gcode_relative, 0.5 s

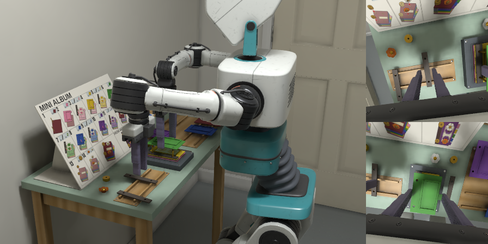R 357 -21 67, 0 0 -100, -8 -100 0, 87. L 379 169 39, 0 0 -100, -12 -99 0, 30. Base. Camera -188 1409 728, 30 -88 -36, -95 -32 0

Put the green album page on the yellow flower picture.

T1 G91 G1 X1.0 Y0.1 Z-8.5 A0.0 B0.0 C0.0 S83.4
